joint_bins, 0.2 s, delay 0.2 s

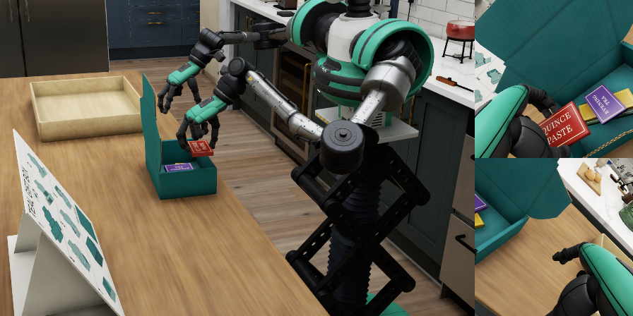R joints 35 72 -33 126 55 -68 38, 460 -256 982, 0 -1 -100, 99 16 0, 96, tips 15 -12 123, 23 103 125, 6 106 125, -10 40 66, -21 39 60. L joints 55 35 -55 117 32 -93 57, 487 71 984, 0 -1 -100, -100 5 0, 49, tips 15 -15 124, 23 -79 125, 6 -79 125, -10 -42 56, -22 -41 51. Torso joints 293. Base. Camera 844 1466 1552, -29 -88 -39, -95 30 2

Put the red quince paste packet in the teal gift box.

129 128 128 128 128 127 128 255 128 128 128 128 128 128 128 128 128 128 128 128 128 128 128 130 123 125 128 126 124 133 91 128 128 128 128 128 128 128 128 128 128 128 128 128 128 128 127 128 128 128
